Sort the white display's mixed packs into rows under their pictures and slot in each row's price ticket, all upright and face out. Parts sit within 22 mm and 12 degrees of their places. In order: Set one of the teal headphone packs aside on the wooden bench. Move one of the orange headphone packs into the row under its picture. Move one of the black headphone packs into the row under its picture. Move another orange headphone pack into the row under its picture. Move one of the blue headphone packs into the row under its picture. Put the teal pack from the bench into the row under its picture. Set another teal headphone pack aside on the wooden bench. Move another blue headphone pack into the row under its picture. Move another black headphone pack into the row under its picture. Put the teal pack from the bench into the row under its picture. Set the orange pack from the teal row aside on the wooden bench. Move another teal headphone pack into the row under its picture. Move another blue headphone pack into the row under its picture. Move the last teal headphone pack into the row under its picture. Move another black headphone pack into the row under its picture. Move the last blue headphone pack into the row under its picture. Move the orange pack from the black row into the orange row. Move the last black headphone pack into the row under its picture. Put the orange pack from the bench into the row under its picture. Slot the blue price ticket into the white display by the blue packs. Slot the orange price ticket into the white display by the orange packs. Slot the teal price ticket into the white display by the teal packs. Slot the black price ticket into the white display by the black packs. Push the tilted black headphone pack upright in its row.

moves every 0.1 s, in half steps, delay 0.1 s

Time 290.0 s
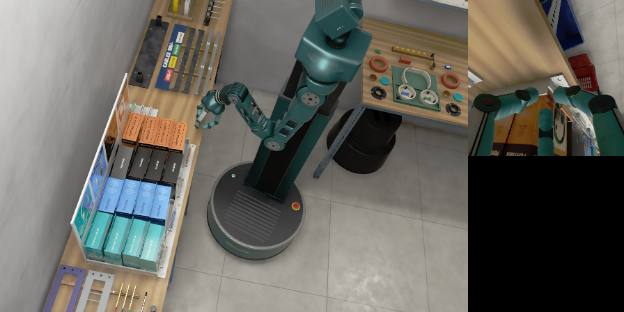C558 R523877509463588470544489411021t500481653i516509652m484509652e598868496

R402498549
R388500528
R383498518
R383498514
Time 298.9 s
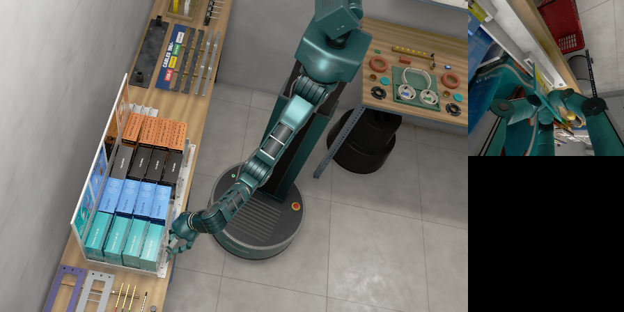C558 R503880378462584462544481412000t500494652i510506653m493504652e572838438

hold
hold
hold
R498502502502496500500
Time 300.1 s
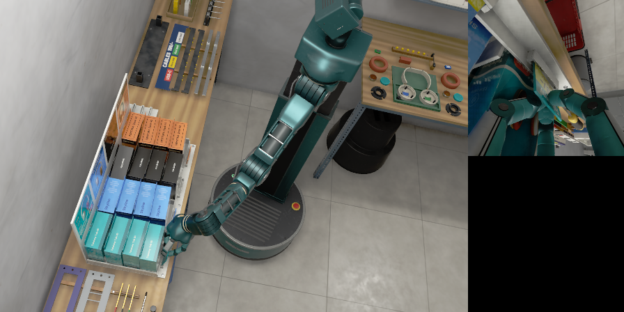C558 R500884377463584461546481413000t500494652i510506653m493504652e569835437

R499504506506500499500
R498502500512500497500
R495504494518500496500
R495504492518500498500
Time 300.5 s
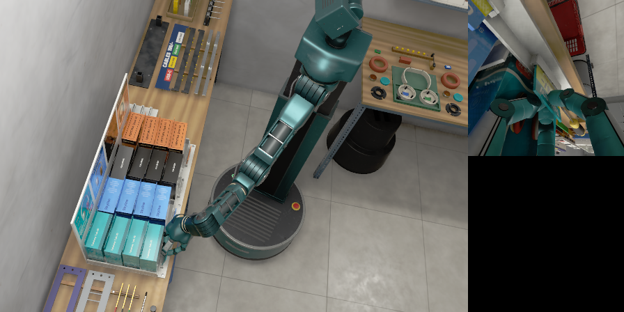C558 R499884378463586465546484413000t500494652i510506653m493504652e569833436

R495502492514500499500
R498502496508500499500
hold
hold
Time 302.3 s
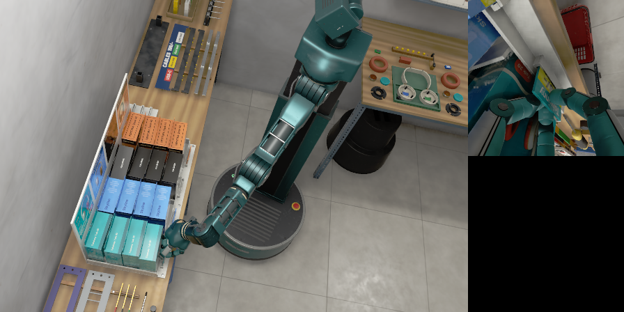C558 R498887377459588474547495412004t500493653i512507653m492505653e567823429

Rt500492499i504503499m495503499
Rt500491499i505503499m494503499
Rt500491500i503502500m494503500
Rt500493500i500500501m497502500
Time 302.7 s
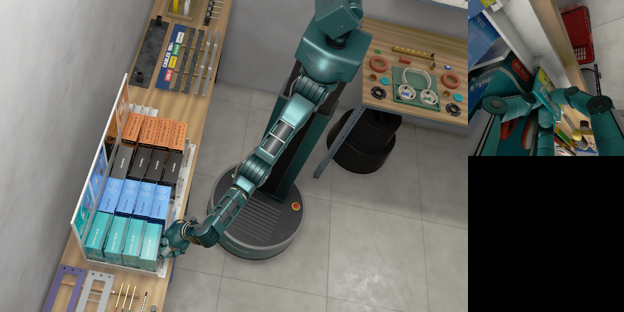C558 R498887377459587474547495412011t500488652i514508653m489506652e567823429

Ri497498500m500500501
R500492500498500500500t500494500i500500499m499501500
R500478502496500500500
R506466501496500498500t500497501i502501500
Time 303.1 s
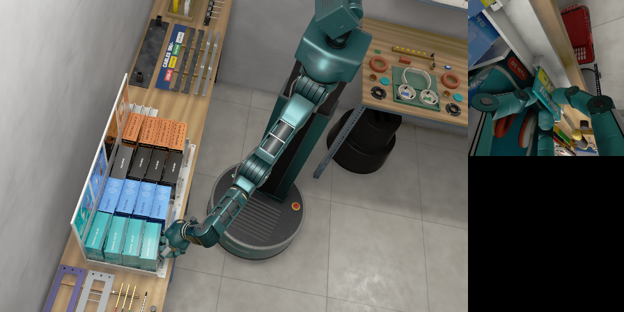C558 R498887377459587474547495412020t500480652i515509653m485509652e567824430

R514462499496500496500
R525464510495502494500t500502501
R537472537497504494500t500504500
R540482567499504494500
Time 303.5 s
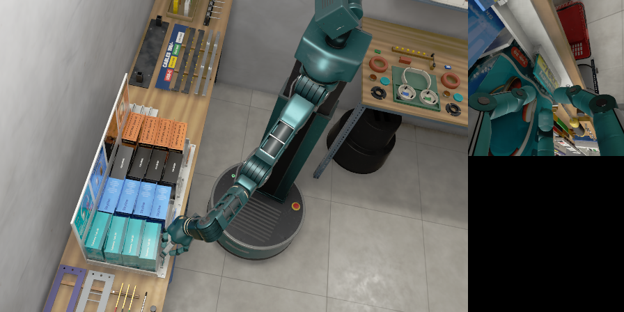C558 R501879378461587471546491412024t500477653i517510652m484509652e569830433

R530490592500502496500
R520496609t500501500
R516502613
R516502613
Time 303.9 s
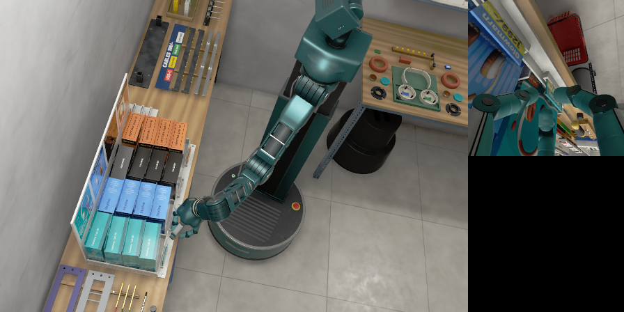C558 R508876395463588471544489411021t500481652i517510652m484509652e575846445

R516500611
R516500611
R516500611
R516500611
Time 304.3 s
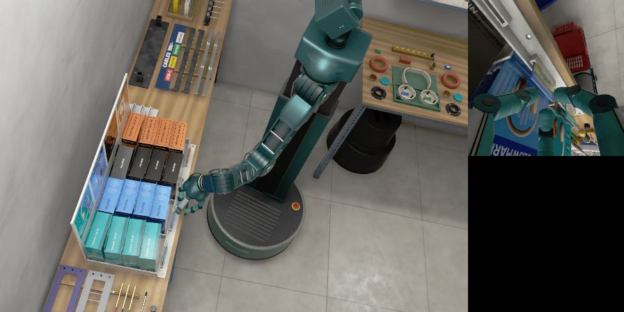C558 R511877419463588471544489411021t500481652i517510652m484509652e580857460

R516500609
R516502609
R516502609
R518500609
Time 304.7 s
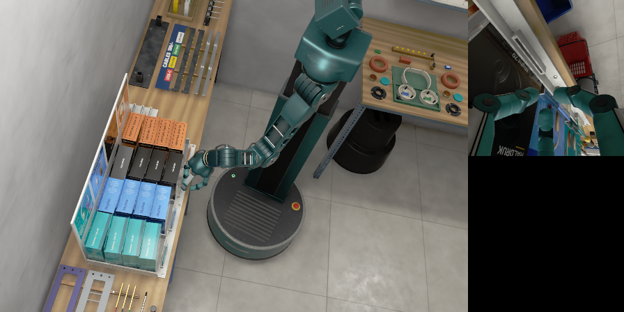C558 R514877439463588471544489411021t500481652i517510652m484509652e586864474

R518500611
R516500611
R516500609
R518500609
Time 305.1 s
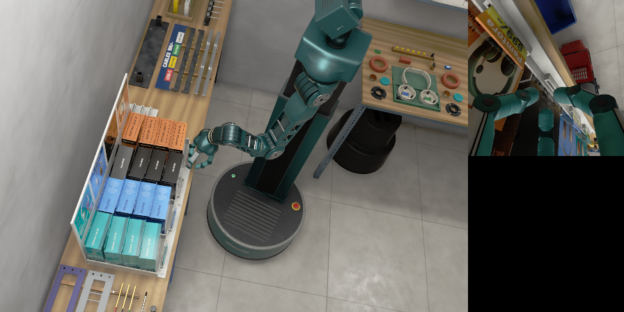C558 R518877465463588471544489411021t500481652i517510652m484509652e594867485

R516502611
R516502611
R516500611
R514500609
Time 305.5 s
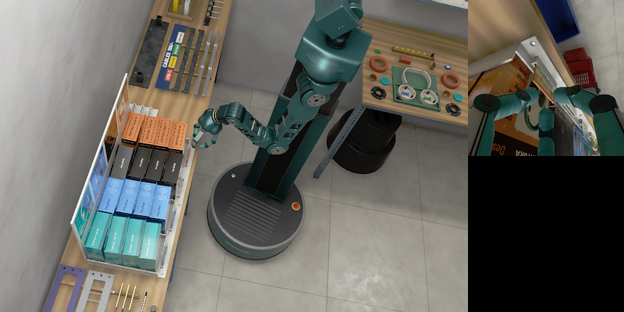C558 R522877489463588470544489411021t500481652i517510652m484509652e600869491

R508500610
R489500605
R458500594
R428498575502500502500
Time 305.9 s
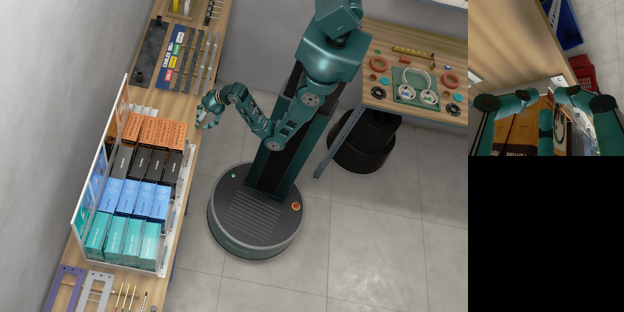C558 R523877512463588470544489411021t500481652i517510652m484509652e598868496

R406498549
R394498529
R389498518500502502500
R389498514500502504500
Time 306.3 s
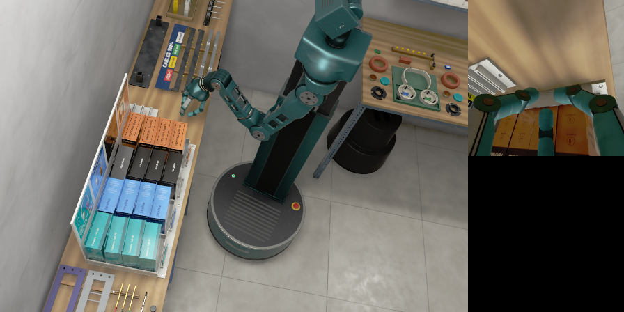C558 R508877523463588471545489411021t500481652i517510652m484509652e583864504

R389498514
R389498514502500504500
R389498514
R389498514502502504500
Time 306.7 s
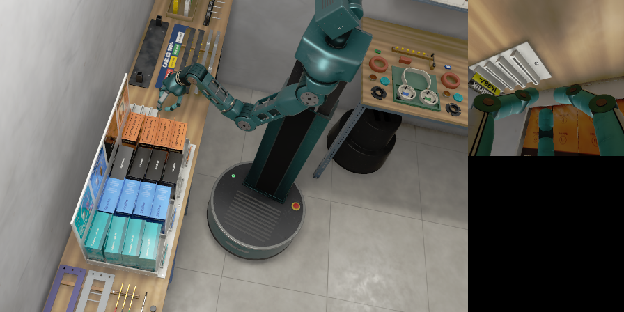C558 R482876527461587471545490411021t500481652i517510652m484509652e566855508

R387498514
R393500514500502504500
R399504511
R412510508502500504500
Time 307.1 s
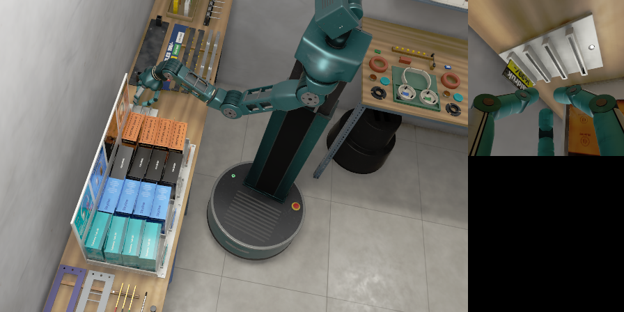C558 R458876531460587471545491411021t500481652i517510652m484509652e550841512

R436518506
R462522501
R484514497
hold
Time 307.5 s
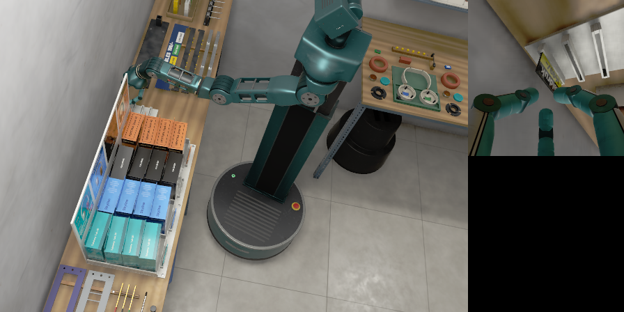C558 R445880533459587471545492411021t500481652i517510652m484509652e539825514

hold
hold
hold
R500514500
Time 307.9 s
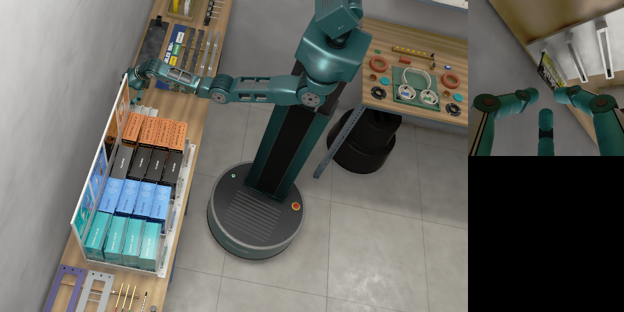C558 R444880533459587472545493411021t500481652i517510652m484509652e539825514

R500528500
R500534500
R500530500
R500518500
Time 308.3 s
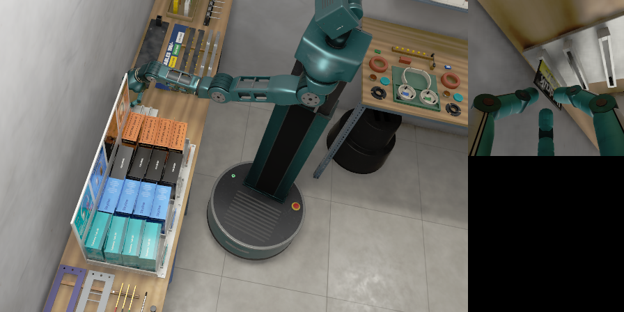C558 R444884533459587472545492411021t500481652i517510652m484509652e538823514

hold
hold
hold
Rt500505500i496498500m503498500
hold
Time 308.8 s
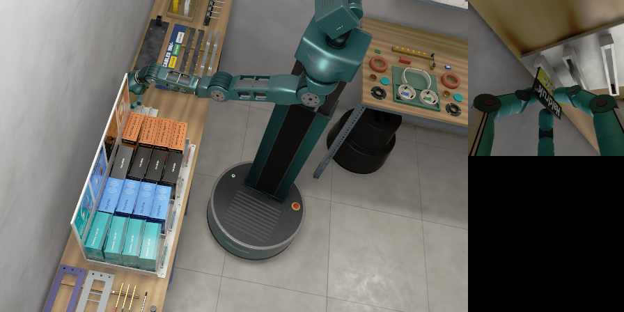C558 R444887533458586472545493411021t500481652i517510652m484509652e538822514

Rt500505500i496497500
Rt500505500i495497500m504498500
Rt500505500
Rt500505500i498499500m504498500
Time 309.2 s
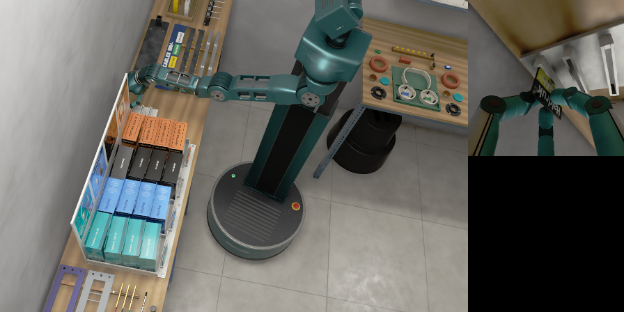C558 R444887533458587472545493411013t500486652i513508653m487508652e538822514

Rt500505500i500500499m504497500
Rt500505500m505497500
Rt500501500m505497500
Rt500499500m505497500
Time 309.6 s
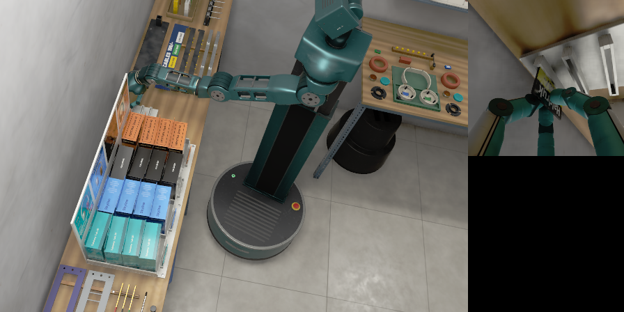C558 R444887533458587472545493411006t500492653i512507653m490506653e538822514

Rt500503498i496498498m504498497
Rt500508496i491495495m509495494
Rt500512494i486492492m513493490
Rt500512494i486492492m514492491
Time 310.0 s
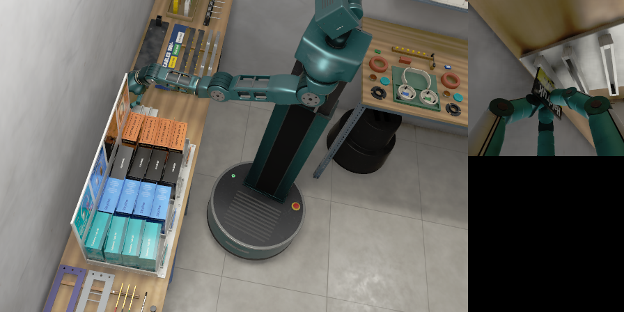C558 R444887533459587472545493411003t500493652i512507652m492504653e538822514

hold
R500500500
hold
hold
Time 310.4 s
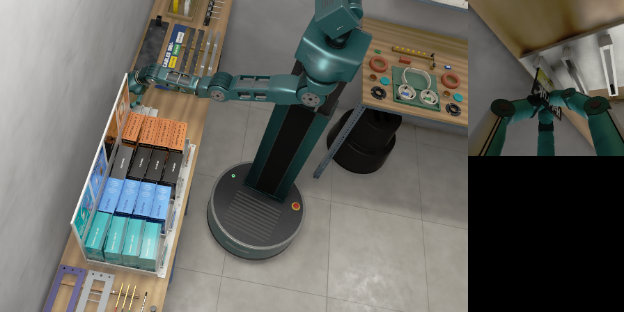C558 R444887533459587472545492411001t500495652i511506652m493504652e538822514

R500490500
R500478500
R500468500
R498462500
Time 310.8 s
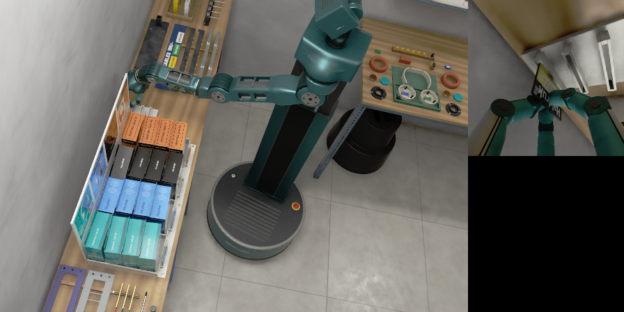C558 R444884533459587472545492411001t500495652i511506652m493504652e538823514

R500466500
R500474498
R502486498
R500494500
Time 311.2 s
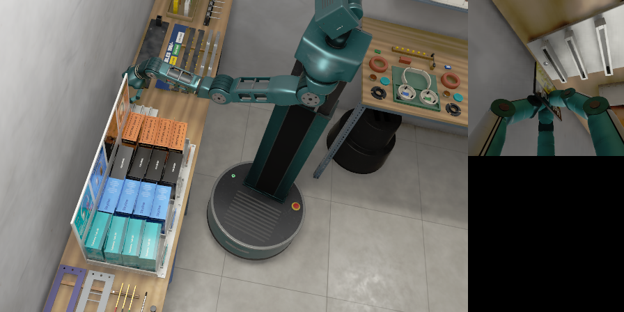C558 R444878533458587472545493411000t500495652i511506651m493504652e539825514

hold
hold
R518500498
R538500495
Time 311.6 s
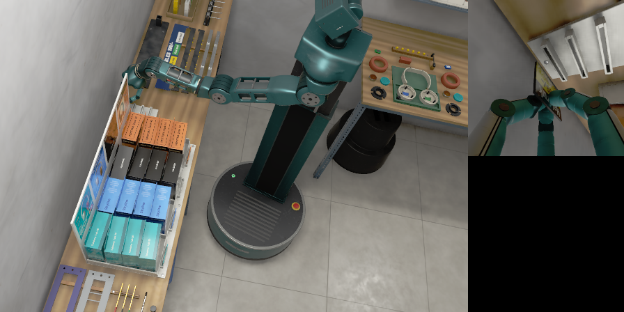C558 R444878533458586472545493411000t500495652i511506651m493504652e539825514

R565500490498500498500
R587498486
R603500483
R607500482500500498500
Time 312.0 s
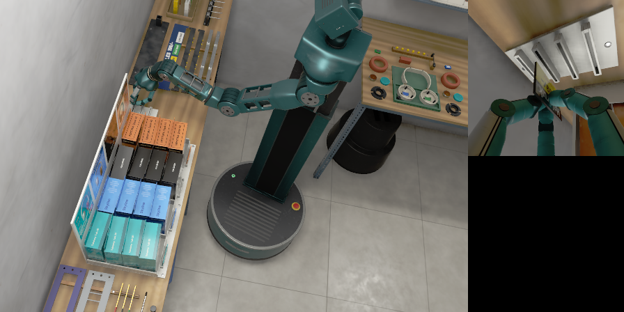C558 R459878531459587472544492411000t500495652i511506651m493504652e549840512

R609500482
R609502482500498496500
R609502482
R609502482498500496500
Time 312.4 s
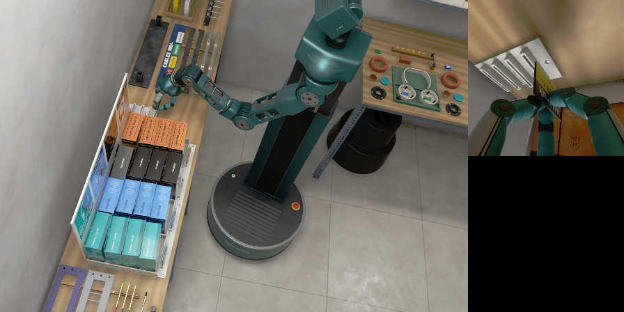C558 R482878527460587472544492411000t500495652i511506651m493504652e566855508

R609502482498500496500
R607500484
R607500482
R607502478500498496500
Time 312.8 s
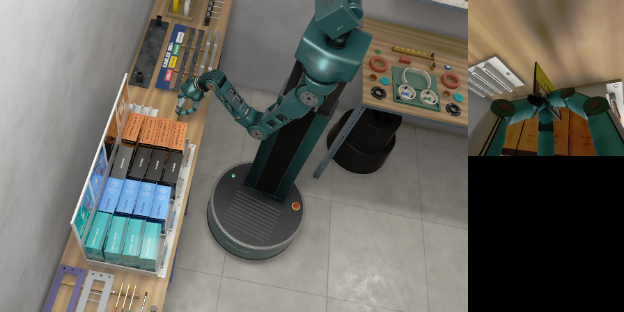C558 R505878523461587471544491411000t500495652i511506651m493504652e582864504

R597502461498498496500
R583502440498500496500
R555502417498500498500
R525502399496500498500
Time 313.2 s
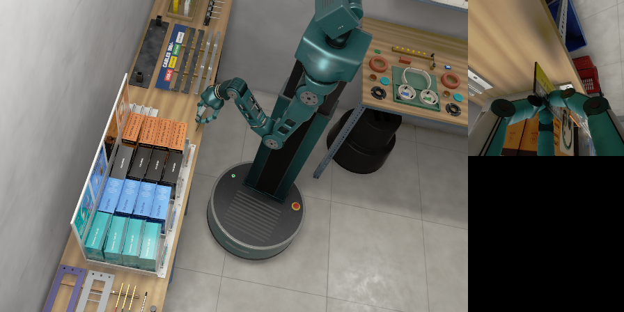C558 R524878514462588471544489411000t500495652i511506651m493504652e598868497

R501502394
R486500393496498498500
R482500391496498500500
R482502391494500501500
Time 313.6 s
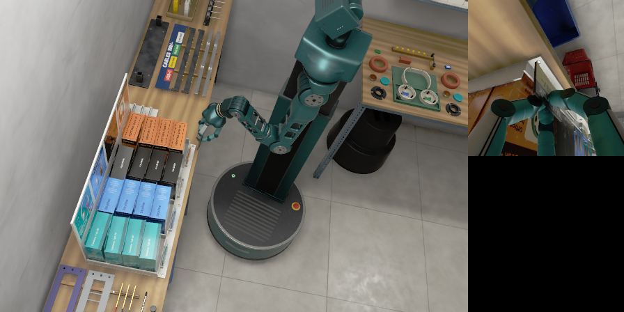C558 R524878491463587469544487411000t500495652i511506651m493504652e603869492

R482502391
R484500393496500500500
R482500393496498500500
R481502395494498501500
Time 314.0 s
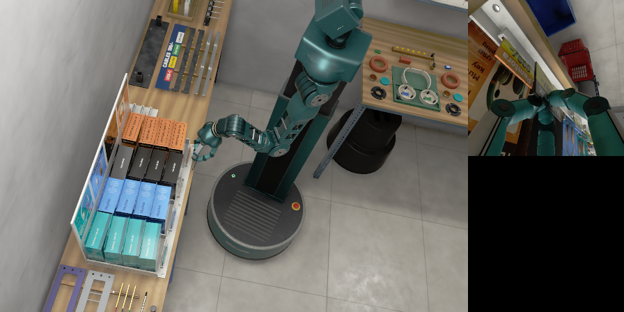C558 R521878468462586467544485411000t500495652i511506651m493504652e599868488

R475506404492500501500
R471510418492500501500
R469512443492498501500
R473512462492500501500
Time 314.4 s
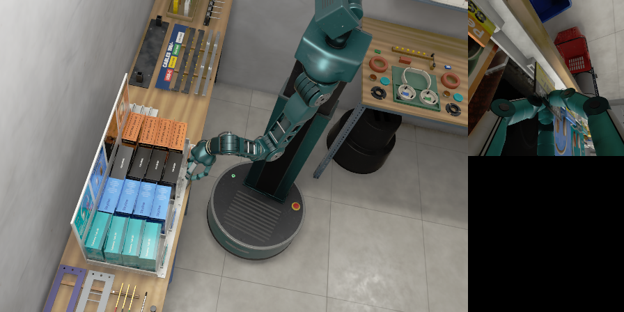C558 R515880449462585463544482412000t500495652i511506651m493504652e592867482

R484506483
R495500494
R500500500
hold
